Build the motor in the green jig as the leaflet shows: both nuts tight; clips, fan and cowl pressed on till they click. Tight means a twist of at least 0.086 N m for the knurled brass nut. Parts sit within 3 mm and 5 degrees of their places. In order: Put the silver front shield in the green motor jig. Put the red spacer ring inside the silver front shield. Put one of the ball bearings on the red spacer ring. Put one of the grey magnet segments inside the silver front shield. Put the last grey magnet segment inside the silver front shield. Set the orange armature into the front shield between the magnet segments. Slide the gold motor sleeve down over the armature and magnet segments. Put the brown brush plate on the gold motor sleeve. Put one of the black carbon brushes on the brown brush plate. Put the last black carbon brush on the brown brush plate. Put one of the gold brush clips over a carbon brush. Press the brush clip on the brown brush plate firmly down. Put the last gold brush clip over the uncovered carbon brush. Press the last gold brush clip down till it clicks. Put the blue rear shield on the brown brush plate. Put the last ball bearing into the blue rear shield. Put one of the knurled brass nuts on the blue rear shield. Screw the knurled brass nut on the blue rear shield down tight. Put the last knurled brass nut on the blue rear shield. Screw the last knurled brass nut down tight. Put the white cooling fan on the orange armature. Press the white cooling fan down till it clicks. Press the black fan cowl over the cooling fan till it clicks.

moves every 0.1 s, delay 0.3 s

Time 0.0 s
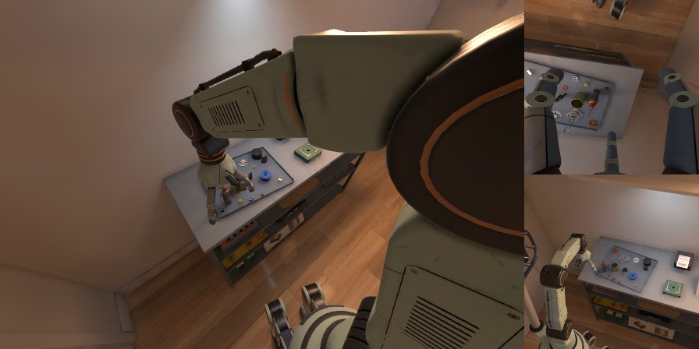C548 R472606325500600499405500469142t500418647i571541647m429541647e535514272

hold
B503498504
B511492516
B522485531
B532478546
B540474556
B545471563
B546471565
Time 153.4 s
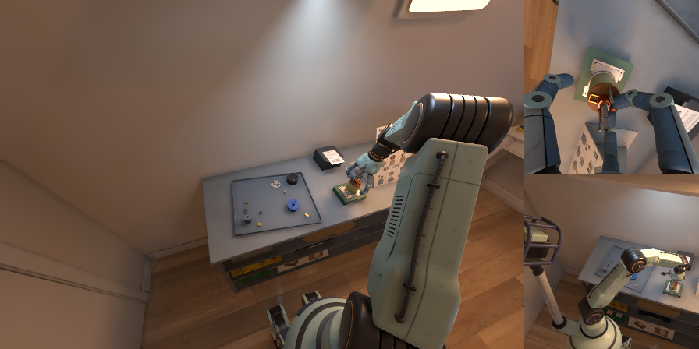C548 R605654383489599507487491599044t500432645i511503631m489504631e577542316

hold
hold
Ri505503502m495503502
Ri503503500m497502500
R499500500i505506504m495505504
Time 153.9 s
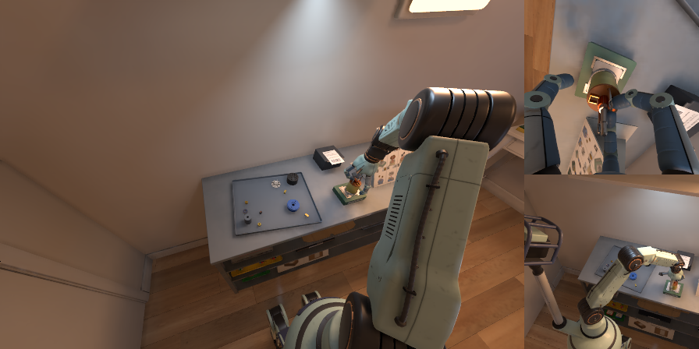C548 R605654383498600509482490598044t500433645i511503631m489504631e574540315

Ri505506504m495505504
Ri505505504m494505504
Rt500499500i505503503m496503503
Rt500500499i501501502m499501502
Rt500499500m501500502
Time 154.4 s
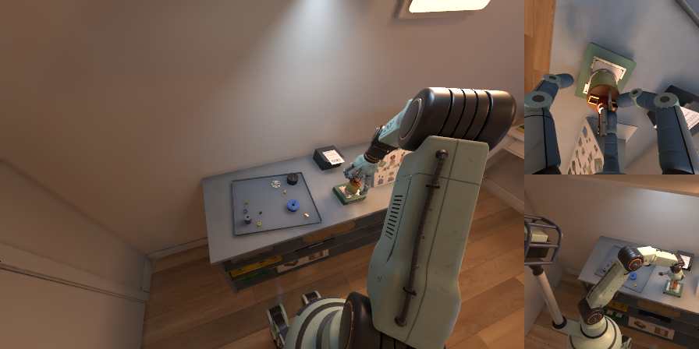C548 R604655383498600509482490598052t500432645i515508634m484508634e574540315

Rt500497501i499500501m502499501
Rt500497502i499500502m503499501
Ri500500502m503499501
Rt500499501i501500502m503499501
Rt500511501i523513508m475514509
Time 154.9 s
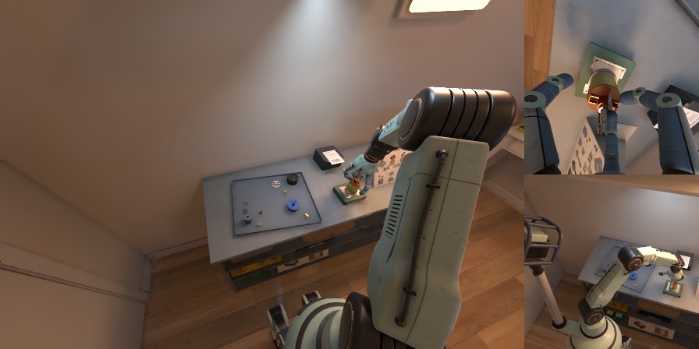C548 R604654383498600509482490598058t500431645i518511637m482510637e574540315

R500500500t500520501m466519510
R500498500t500519500m463521508
R501493501t500512499m478513503
R501483500m499501499
R500473499m507496499
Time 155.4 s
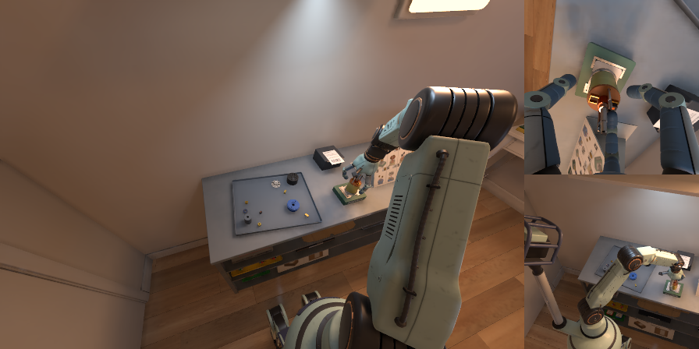C548 R604654383498600510482490598073t500440648i534519646m471517644e574539315

R500467499m508495500
R500469500
R500478501
R500489501
hold
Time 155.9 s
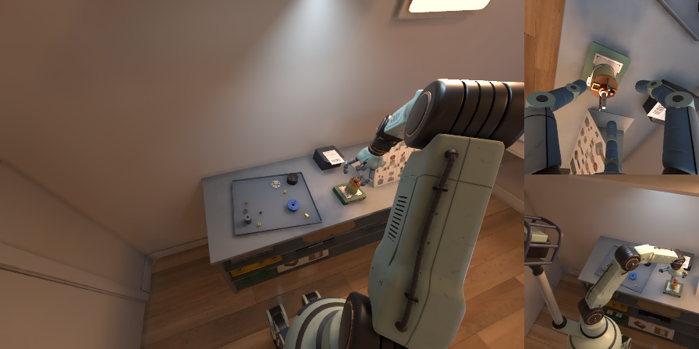C548 R604643383498600510482490598082t500451647i541523646m456525646e572535311

hold
hold
R491500497500495500500t500509495i490494490m510494491
R479500494500488500500t500512492
R464499491499481499500t500512490i488493488m511494487
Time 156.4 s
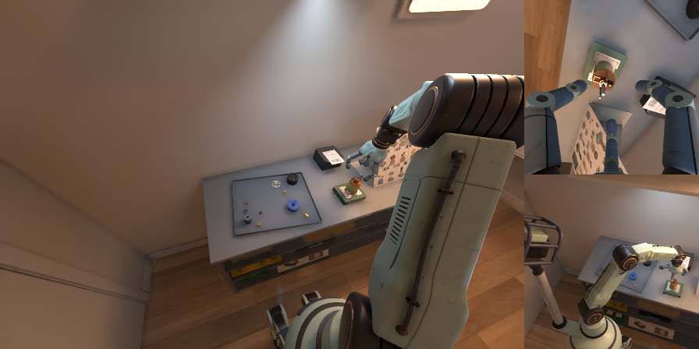C548 R604637383497600509482490598080t500451647i541523646m458524647e571533309

R453500488499476499500t500513490i490494493m510494492
R447500486499473500500i490495496m510494495
R447500486498472500500i491495499m509495499
R447500487498471499500t500503499i495497500m505497500
R446500487499471499500t500503500i496497500m505497500
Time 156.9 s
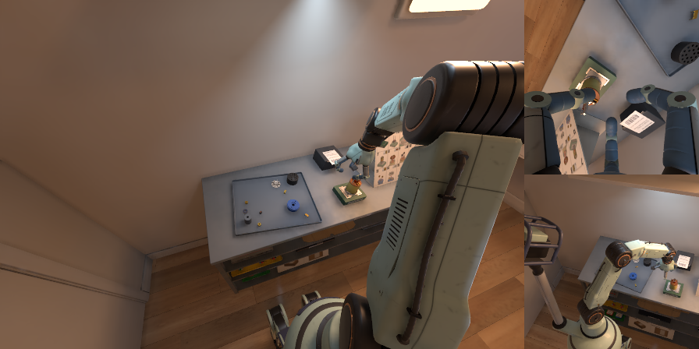C548 R587637378496600508452491588044t500469635i525514633m474515633e564528305

R447500486499472500500t500505500i496498500m505498500
R447500486499473500500t500506500
R446500487499472500500t500505500i498499500
R447501486499472499500t500504500
R447502486499472499500t500501499i497498498m503498498
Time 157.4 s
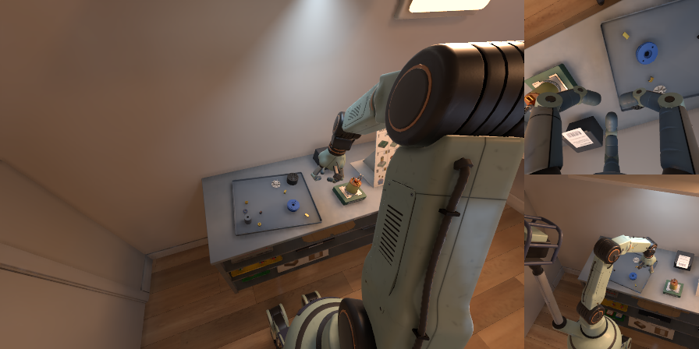C548 R558637370495600503414494551026t500476633i517510633m483510633e553523299

R447504486499472500500t500502500i500500499m500499500
R448508487500473500500t500501500i501500500m499500500
R449512487500473499500
R450518487500472499500
R454524488500472500500
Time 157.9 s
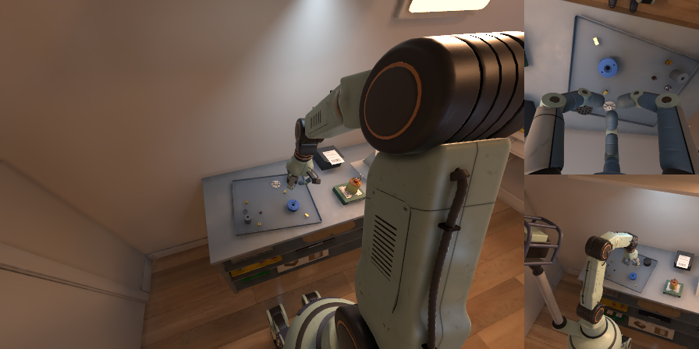C548 R529639362496600500400496500019t500481633i515509632m485509632e543521295

R459532490500472500500
R465540491500472500500
R475546494501473500500
R484547496501475500500
R492540498501481500500
